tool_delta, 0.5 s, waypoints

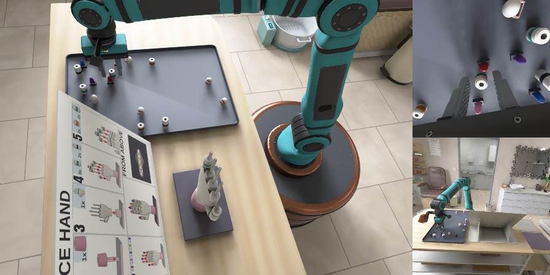R -199 661 555, 0 100 0, -97 0 -23, 35. Camera 692, 11 88 47, 99 -12 0

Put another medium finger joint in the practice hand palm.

R500500502500500500474
